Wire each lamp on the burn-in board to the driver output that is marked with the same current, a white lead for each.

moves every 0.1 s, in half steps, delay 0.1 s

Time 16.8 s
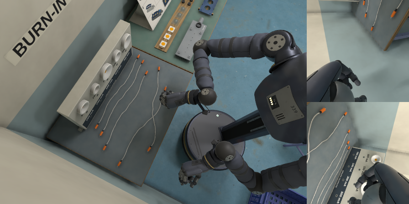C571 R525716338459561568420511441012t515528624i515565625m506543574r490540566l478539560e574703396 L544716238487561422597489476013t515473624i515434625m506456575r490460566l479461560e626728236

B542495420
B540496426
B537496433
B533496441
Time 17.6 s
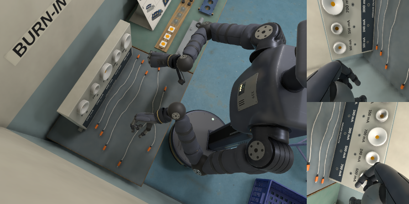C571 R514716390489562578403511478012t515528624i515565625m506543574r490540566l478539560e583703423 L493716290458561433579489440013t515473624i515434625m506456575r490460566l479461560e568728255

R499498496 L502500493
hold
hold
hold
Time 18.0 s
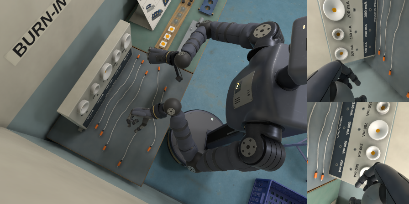C571 R513716393491561578403511480012t515528624i515565625m506543574r490540566l478539560e583703424 L490716294456561434578489438013t515473624i515434625m506456575r490460566l479461560e564728257

hold
L499500503
R500500500
hold
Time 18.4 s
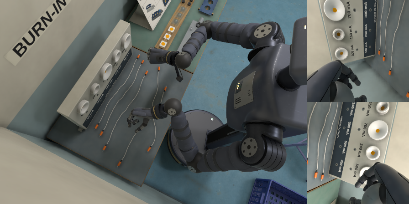C571 R514716393491561578403511480012t515528624i515565625m506543574r490540566l478539560e583703424 L490716294456561434578489438013t515473624i515434625m506456575r490460566l479461560e564728257

hold
hold
B500500500
R500508500e500508500 L500508500e500508500
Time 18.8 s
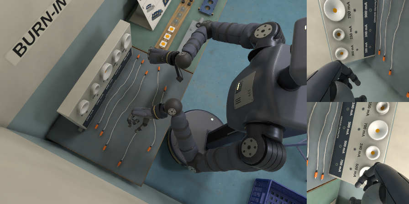C571 R514716393491561579403511480012t515528624i515565625m506543574r490540566l478539560e583703424 L490716294456561434578490438013t515473624i515434625m506456575r490460566l479461560e563728257

R500524500e500524500 L500524500e500524500
R500540500e502538499 L500540500e502538499
R500548500e502544499 L500550500e505542496
R500550500e503544501 L500550500e505542496
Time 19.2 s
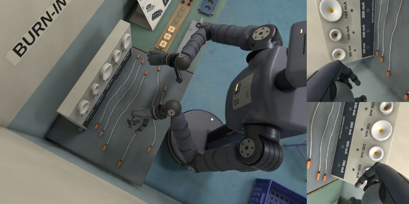C571 R514721393491561579403511481012t515528624i515565625m506543574r490540566l478539560e583708424 L490721294456561435578490438013t515473624i515434625m506456575r490460566l479461560e564733257

R500544500e502542499 L500542500e502542499
R500536500e498540501 L500534500e498540501
R500524500e494534500 L500522500e491536505
hold
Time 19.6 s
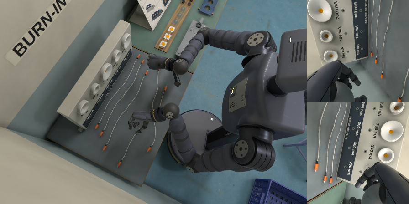C571 R514731393491561579403511481012t515528624i515565625m506543574r490540566l478539560e584717424 L490731294456561434578489438013t515473624i515434625m506456575r490460566l479461560e564742257

hold
L502500499
hold
hold
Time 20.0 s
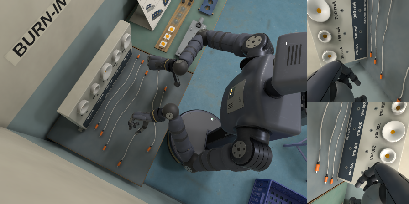C571 R514732393491561578403511480012t515528624i515565625m506543574r490540566l478539560e583719424 L490732294456561435578490438013t515473624i515434625m506456575r490460566l479461560e563745257

R495512510500508506500 L480514505501498502500
R490524520499514515500 L461526511501494504500e480492496
R486530526499518522500 L450530515503492503500e468484492
R484532529498520526500 L446530514503492503500e470484500
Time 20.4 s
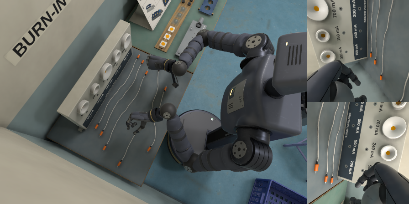C571 R513734395492561579401505486012t515528624i515565625m506543574r490540566l478539560e585721424 L486735295456561434579491439013t515473624i515434625m506456575r490460566l479461560e562744257

R484534529499520528500 L444534515503492503500e468482498
R485536530501520527500 L444536515504492505500e467482503
R483538531502522525500 L438538517502492506500e467482509
R480540534501524521500 L434542518504492505500e461478511
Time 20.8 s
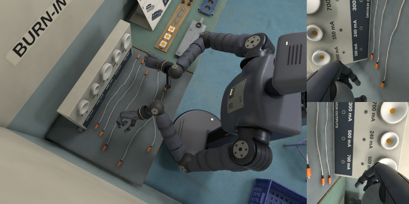C571 R509742402492560580401485501012t515528624i515565625m506543574r490540566l478539560e589724424 L474742298459561432583494445013t515473624i515434625m506456575r490460566l479461560e554740257

R477544537502528512500 L431542519504490507500e463478521
R473544539501528504500 L428544518504490507500
R469542540497526492500 L427542522504490505500
R463540540495526485500 L428540524504492505500
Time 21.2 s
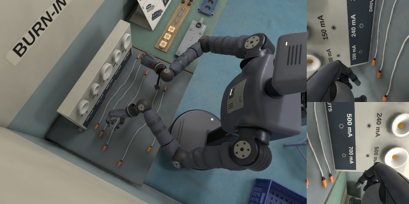C571 R505751410503559581405476521012t515528624i515565625m506543574r490540566l478539560e587727419 L459752302462561430587499452013t515473624i515434625m506456575r490460566l479461560e547735263

R456534538492524482500 L432534525504494505500
R452528533491520480500 L438528523503494503500
R456520527492514482500 L448518522503496503500
R465512520494510487500 L462512519
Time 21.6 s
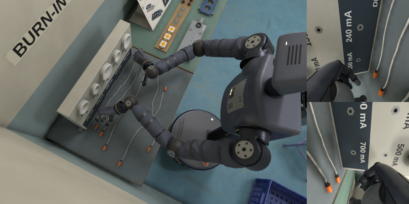C571 R496759418525561575409490539012t515528624i515565625m506543574r490540566l478539560e577726411 L444759307465561429590502457013t515473624i515434625m506456575r490460566l479461560e540728275

R480504511 L481504513501500502500
R494500502 L495500504
hold
hold
